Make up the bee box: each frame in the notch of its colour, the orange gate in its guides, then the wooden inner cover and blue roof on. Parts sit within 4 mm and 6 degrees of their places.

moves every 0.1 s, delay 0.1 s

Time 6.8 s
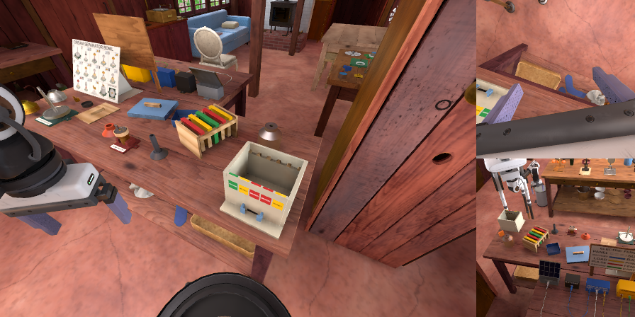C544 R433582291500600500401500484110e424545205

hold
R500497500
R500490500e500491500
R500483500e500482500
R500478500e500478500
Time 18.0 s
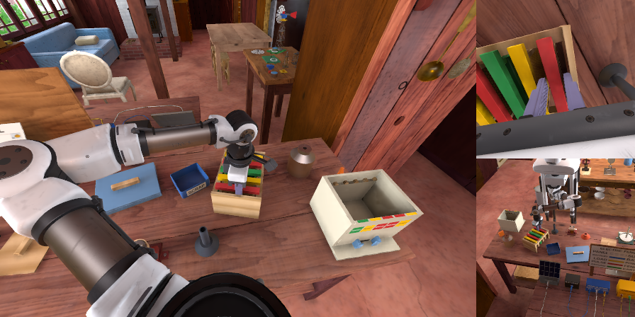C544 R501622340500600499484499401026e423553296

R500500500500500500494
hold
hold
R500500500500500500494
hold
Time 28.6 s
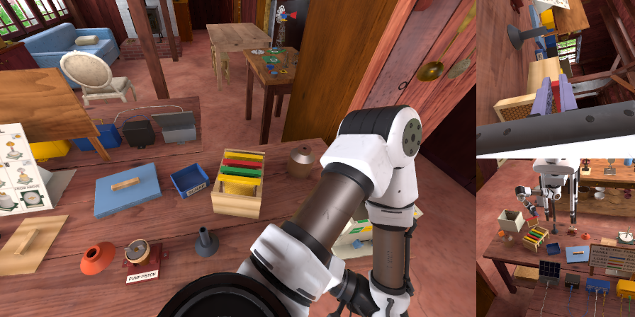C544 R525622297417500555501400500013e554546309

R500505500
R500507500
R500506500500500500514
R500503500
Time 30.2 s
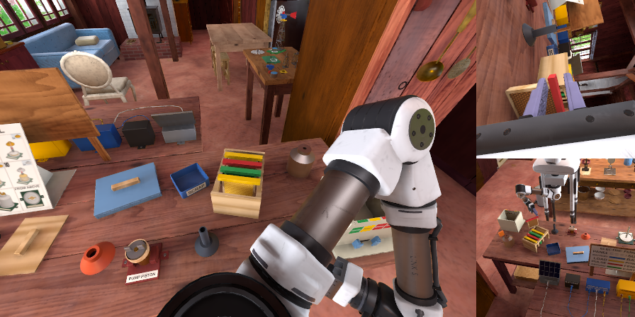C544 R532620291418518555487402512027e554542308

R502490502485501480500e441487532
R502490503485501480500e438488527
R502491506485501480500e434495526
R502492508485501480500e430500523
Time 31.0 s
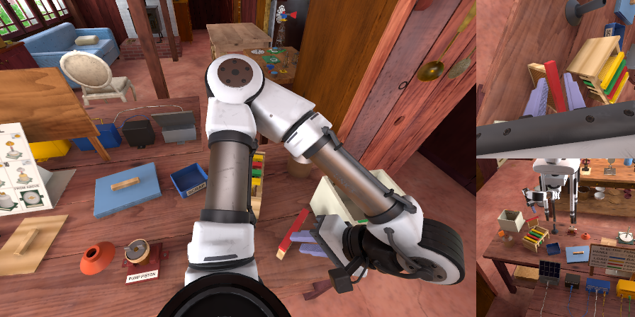C544 R534614297452581533437442551027e498536328

R503501514486501479500
R504502514486502480500
R504503514485502480500e438533488
R504502514486501481500e443533485
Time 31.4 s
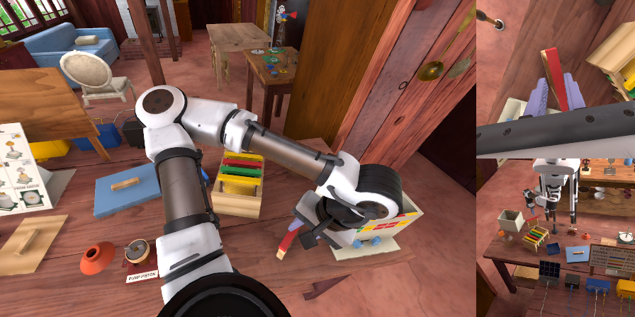C544 R535614302480597513425476562027e467548329

R502501513490500485500
R501501511494500491500
R501501507
hold
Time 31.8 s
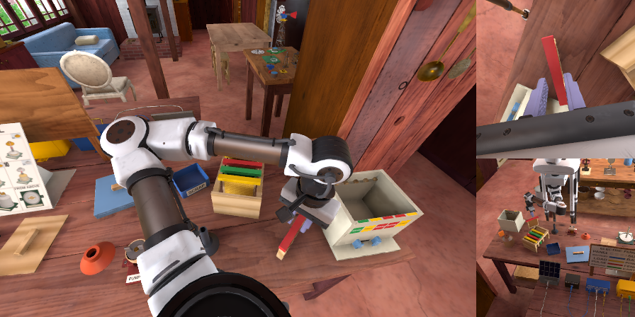C544 R536615308499600500423500564027e449561324

hold
hold
R500512500
R501523500
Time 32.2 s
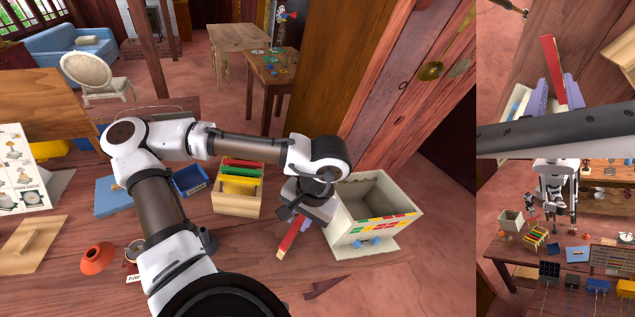C544 R536615308499600500423499564027e449561324

R501524500
R500518500
R499510500
hold
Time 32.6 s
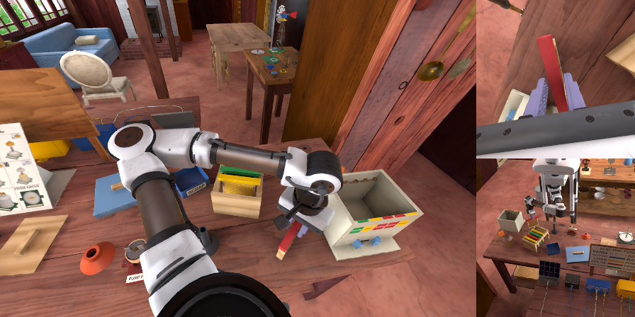C544 R536625308499600500423499564027e449566325

R500500500
R500499500500500500494
hold
R500500500
R500500500500500500494
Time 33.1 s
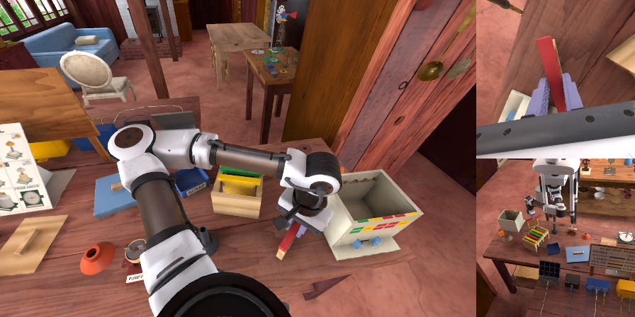C544 R536625308499600500423499564021e449566325

hold
R500500500500500500494
hold
R500500500500500500494
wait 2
R501485500
R501468500e501482497
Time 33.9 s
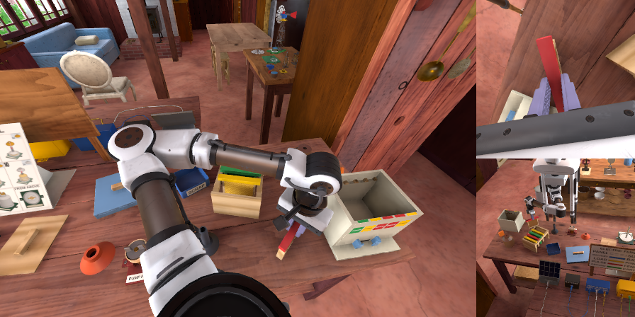C544 R536624308499600500423499564018e449566325

R500454499
R500446499
R501442500
R503444501499499500500e506473495
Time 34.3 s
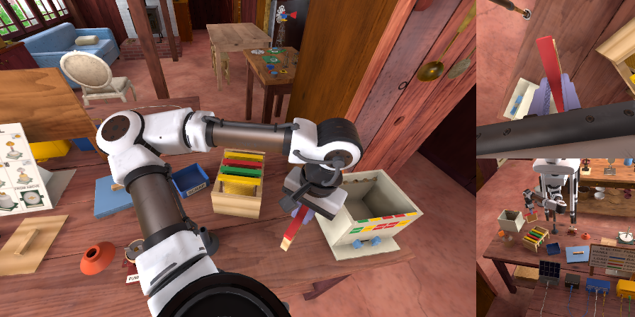C544 R536603308499600500423499564018e449557323

R514452505499494500500e516470498
R526462509500489500500e526469502
R536475512501484500500
R540485514501481500500
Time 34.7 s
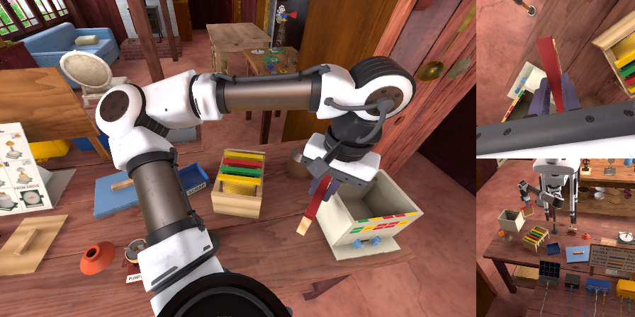C544 R544584310499600499416499555018e456545322

R542492516500481500500e541493514
R543496516500481499500e543502517
R544499516501480499500e544508517
R544500515501480499500e543503511
